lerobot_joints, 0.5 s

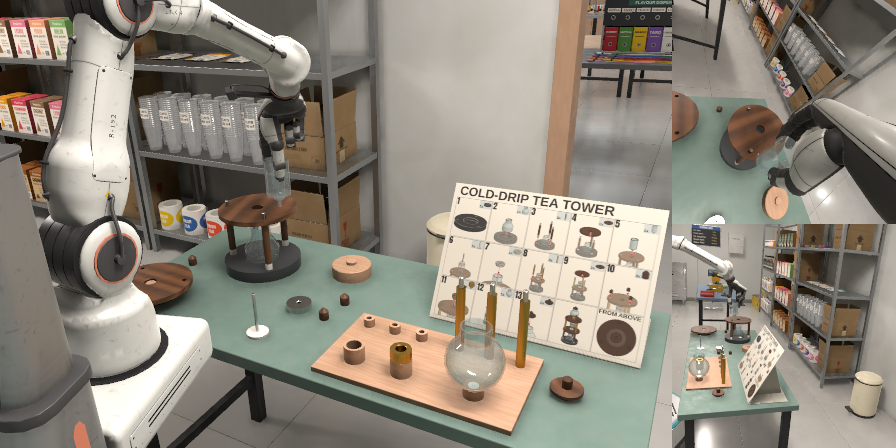R joints 19 13 102 24 51 -83, 648 -85 296, -1 -1 -100, 89 46 -1, 49, tips 22 30 176, 34 101 178, 9 100 178, -14 60 79, -31 59 72. Torso joints 474. Camera -640 -561 731, 89 24 -39, 23 -97 -5
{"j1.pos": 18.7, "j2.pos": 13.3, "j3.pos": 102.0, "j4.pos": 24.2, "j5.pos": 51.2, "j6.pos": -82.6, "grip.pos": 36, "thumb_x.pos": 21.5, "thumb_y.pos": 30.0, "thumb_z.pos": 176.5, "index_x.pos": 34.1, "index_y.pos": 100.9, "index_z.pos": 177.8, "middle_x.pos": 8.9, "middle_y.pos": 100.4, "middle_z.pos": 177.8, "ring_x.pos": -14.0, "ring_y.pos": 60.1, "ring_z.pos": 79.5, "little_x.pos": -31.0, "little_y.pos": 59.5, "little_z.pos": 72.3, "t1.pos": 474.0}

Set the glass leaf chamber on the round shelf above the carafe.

{"j1.pos": 9.5, "j2.pos": 22.1, "j3.pos": 92.7, "j4.pos": 24.1, "j5.pos": 48.1, "j6.pos": -76.5, "grip.pos": 25, "thumb_x.pos": 23.3, "thumb_y.pos": 48.9, "thumb_z.pos": 172.5, "index_x.pos": 32.8, "index_y.pos": 90.9, "index_z.pos": 175.9, "middle_x.pos": 8.6, "middle_y.pos": 91.2, "middle_z.pos": 174.5, "ring_x.pos": -14.2, "ring_y.pos": 60.5, "ring_z.pos": 79.1, "little_x.pos": -30.1, "little_y.pos": 58.9, "little_z.pos": 72.0, "t1.pos": 474.0}
